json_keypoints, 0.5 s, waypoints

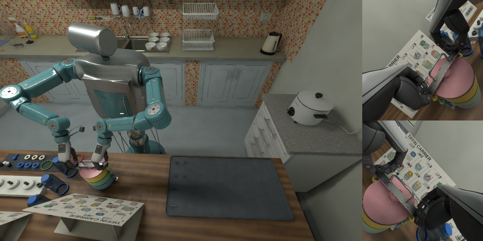R 478 -84 208, -1 0 -100, 96 28 -1, 18, tips 13 31 124, 22 65 125, 3 63 125. L 451 70 207, 0 1 -100, -99 13 0, 18, tips 18 -30 124, 21 -64 125, 3 -63 125. Base. Camera 773 548 991, -66 -13 -74, -19 98 0
{"right": {"points": [479.0, -84.0, 327.5, 459.9, -89.3, 207.7, 496.7, -78.5, 207.4], "thumb": [13.2, 30.7, 124.0], "index": [22.0, 64.6, 125.1], "middle": [3.5, 63.5, 124.6]}, "left": {"points": [451.0, 69.2, 327.3, 431.7, 72.3, 207.4, 469.5, 67.5, 207.3], "thumb": [17.7, -30.4, 123.9], "index": [21.2, -64.0, 125.4], "middle": [3.5, -63.2, 125.1]}, "base": [0.0, 0.0, 0.000]}

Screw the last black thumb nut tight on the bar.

{"right": {"points": [480.6, -82.7, 329.4, 470.5, -78.5, 209.4, 490.9, -87.6, 209.4], "thumb": [19.9, 54.8, 115.2], "index": [20.5, 49.2, 120.1], "middle": [4.0, 56.1, 121.8]}, "left": {"points": [450.1, 72.3, 329.3, 442.0, 79.9, 209.4, 456.0, 64.3, 209.3], "thumb": [15.2, -52.5, 115.8], "index": [20.2, -46.8, 119.4], "middle": [4.2, -55.1, 122.0]}, "base": [-0.1, 0.4, 0.000]}
